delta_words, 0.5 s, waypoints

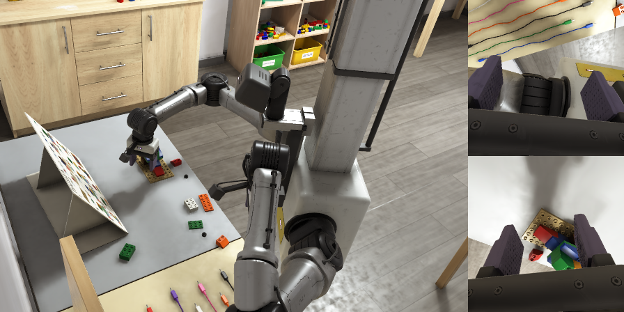R -193 1058 1179, 0 100 0, -97 0 26, 61. L 135 755 685, -1 100 -1, -3 1 100, 94. Base. Camera 1182, 7 64 76, 99 -11 0

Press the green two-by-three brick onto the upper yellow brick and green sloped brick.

R down 23 near 138 cw 42 L right 0 B500500500
